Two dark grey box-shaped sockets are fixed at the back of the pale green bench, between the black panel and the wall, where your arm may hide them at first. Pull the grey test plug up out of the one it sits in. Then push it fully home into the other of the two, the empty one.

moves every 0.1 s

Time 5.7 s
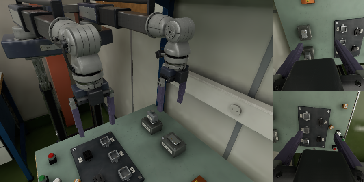C531 R469587336500600500416500446080e453525355 L526588363500600500416500446080e512525384

R499499501 L499499501500500500488
R500499500499500499500 L499499504499500499500
R500498500496500498500 L499499509498500499500
R500498499493500495500 L498498517495500497500
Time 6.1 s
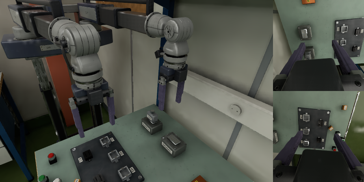C531 R469588336502600497416500446080e452525356 L526588365501600499416500446068e512525386

R501496499490500493500 L497498525493500496500
R501494498487500491500 L495497532491500494500
R502491498484500490500 L495496536490500494500
R502488497483500490500 L495495539490500493500
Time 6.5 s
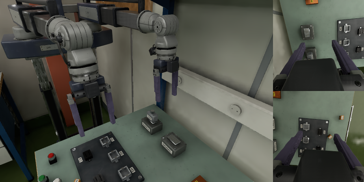C531 R470586334514597479416500446080e446525365 L525587377508599486416500446068e506525403

R502486497483500489500 L496493540490500493500
R502483496483500489500 L496492539490500493500
R501480496483500489500 L496491539489500493500
R502478497483500489500 L495490539489500493500
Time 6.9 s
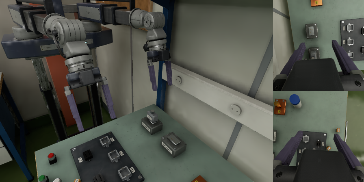C531 R471579333527587458416500446080e439525377 L523584392517595473416500446068e498525426

R502475497483500489500 L495489540489500493500
R502473497483500489500 L495488540489500493500
R502471497483500489500 L496487539490500493500
R502470497484500489500 L496487537490500493500
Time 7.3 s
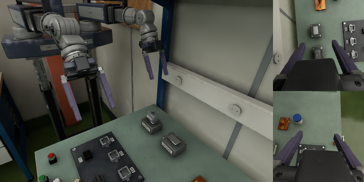C531 R472569332538571441416500446080e432525386 L522580408526588459416500446068e489525449

R501471498485500490500 L496487534491500494500
R501475498488500492500 L497489528493500495500
R500481499491500494500 L497492520495500497500
R500488499494500497500 L499495511497500498500
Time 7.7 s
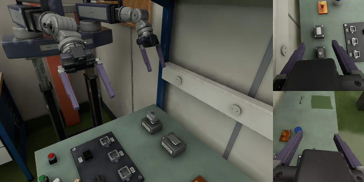C531 R472561331544557431416500446080e428525392 L520576418531582452416500446068e483525464

R500494499 L499497505
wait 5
R499499500
hold
hold
R499499500
R499500500 L500500500
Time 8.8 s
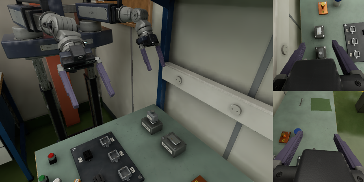C531 R472560331545556430416500446080e427525393 L520576419531581451416500446068e483525466

R499503500e499504500 L500503500e500504500
R499508500e500509500 L500508500e499509500
R500513500e500515500 L499513500e499515501
R500518500e500519500 L499517500e499519500
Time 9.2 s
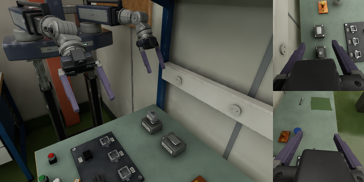C531 R472563331545556430416500446080e427527393 L520579419531582451416500446068e483527466

R500522500e500522499 L499521500e500522500
R499526500e500524499 L500525500e501524499
R499529500e501525498 L500529500e502525497
R500529500e501525498 L500530500e502525497
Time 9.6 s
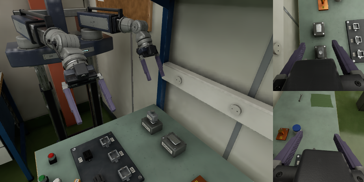C531 R472574331544557431416500446080e427537393 L521589419531582452416500446068e483537466

R500528500e501525498 L500529500e501525498
R500528500e501525499 L499528500e500525499
R499527500e500525499 L499527500e500525500
R499528500e500525499 L499528500e500525499
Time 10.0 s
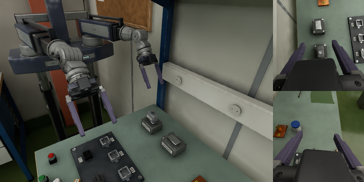C531 R472584331544557431416500446080e428547393 L520600418530582452416500446068e483547465

R499527500e500524499 L500528500e501524499
R500527500e500525499 L500528500e501525499
R500527500e500525500 L500528500e500525500
R500527500e500525500 L500528501e500525500
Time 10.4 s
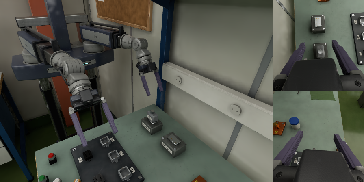C531 R472594331544557431416500446080e428557392 L521610418530583452416500446068e483557465

R500527500e500525500 L499528501e500525500
R500527500e500525500 L499528500e500525500
R500528500e500525500 L499528500e500525499
R499527500e500525500 L500528500e500525499
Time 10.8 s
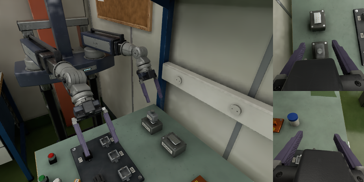C531 R472604331544558431416500446080e428567392 L520620419530583452416500446068e483567465

R499527500e500525500 L500528500e500525500
R499526500e499525500 L500527500e500525500
R500527500e500525500 L500528500e500525500
R500526500e500525500 L500527500e500525500
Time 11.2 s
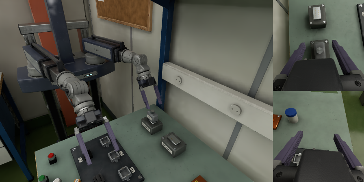C531 R472614331544557431416500446080e428577392 L521630419530583452416500446068e483577465

R500528500e500525500 L500528500e500525499
R500527501e500525500 L499527500e499525500
R499526501e500524500 L499527500e500524500
R499526500e500524500 L499527500e500524500
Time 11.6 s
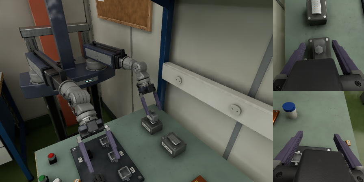C531 R472624331544557431416500446080e428587393 L520640418530582452416500446068e483587465

R499526500e500525499 L500527500e500525500
R500525500e500525500 L500525500e499525501
R500521500e499525502 L500522500e498525503
R500516500e499520501 L500517501e498520503
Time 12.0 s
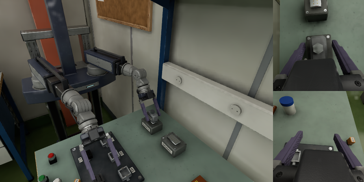C531 R472633331545556430416500446080e427597393 L520649418531582451416500446068e483597466

R500511500e499513501 L500511500e499513501
Re500506500 L500504500e499506500
hold
R499499500
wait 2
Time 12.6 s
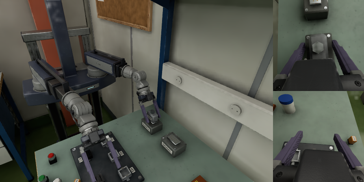C531 R472635331545556430416500446080e427600393 L521651419531581451416500446068e483600466

L499499500500500500480
hold
hold
L500499499
hold
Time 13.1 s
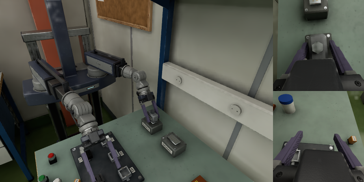C531 R472635331545556430416500446080e427600393 L520651418531581451416500446050e483600466

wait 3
L500499500500500500460
L500499500500500500460
L500499501500500500460
hold
L499499500500500500460
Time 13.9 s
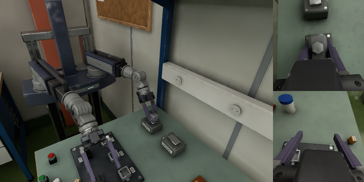C531 R472635331545556430416500446080e427600393 L520651418531581451416500446038e483600466

L500499500500500500490
L500499500500500500490
L500499500500500500490
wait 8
R500497500 L500497500
R500491500e500492500 L500491500e499492500
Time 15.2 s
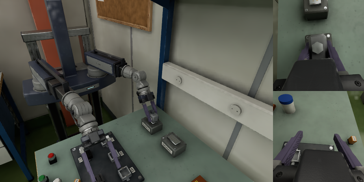C531 R472635331545556430416500446080e427600393 L521651418531581451416500446037e483600466

R500483500e500485500 L500483500e499485500
R499480501e500482500 L499481500500500500500e500482500
R499485500e500486500 L499484500e499486500
hold
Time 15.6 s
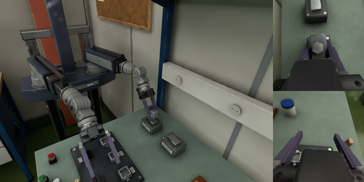C531 R472629331545556430416500446080e427594393 L520644418531581451416500446037e483594466

R500498500
hold
hold
hold
L505499492
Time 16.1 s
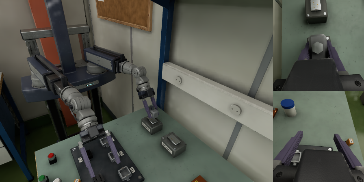C531 R472629331545556430416500446080e427593393 L520644418531581451416500446037e483593466

L511499483
L520499469
L526499460
L529499454
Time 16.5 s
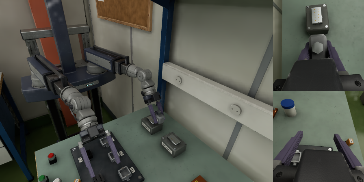C531 R472629331545556430416500446080e427593393 L529645406531581451416500446037e490593456

L530499452
L530499453
L529498455
L523498464
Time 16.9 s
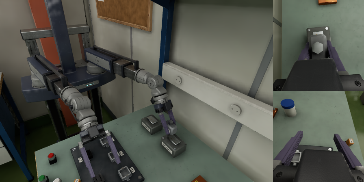C531 R472629331545556430416500446080e427593393 L540645388531581451416500446037e502593438

L516498474
L508498487
hold
hold
